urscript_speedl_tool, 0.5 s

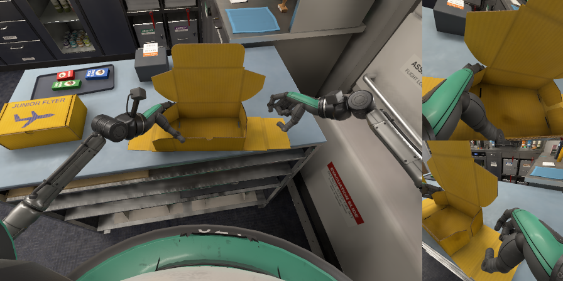R 187 485 386, -62 77 -15, -33 -9 94, 24, tips 16 20 107, 16 74 108, 6 44 74, -10 40 66, -21 39 59. L -91 500 383, 80 60 4, 22 -22 -95, 96, tips 12 31 111, 21 -126 111, 4 -126 112, -12 -127 107, -30 -123 87. Base. Head 4 56. Camera 557, 0 84 54, 100 0 0

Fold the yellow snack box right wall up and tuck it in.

speedl(in_tool([-0.063, -0.028, -0.005, 0.29, -0.46, -0.99]), a=5) # right
rq_move(190) # right
set_thumb([0.000, 0.000, 0.000]) # right
set_index([0.000, 0.000, 0.000]) # right
set_middle([0.000, 0.000, 0.000]) # right
set_ring([0.000, 0.000, 0.000]) # right
set_little([0.000, 0.000, 0.000]) # right
speedl(in_tool([0.000, 0.000, 0.000, 0.00, 0.00, 0.00]), a=5) # left
rq_move(1) # left
set_thumb([0.005, 0.003, -0.001]) # left
set_index([0.002, -0.002, 0.000]) # left
set_middle([0.000, 0.000, 0.000]) # left
set_ring([-0.002, 0.000, 0.002]) # left
set_little([0.000, 0.000, 0.000]) # left
set_base([0.000, 0.000, 0.000])
set_head([0.00, 0.00])
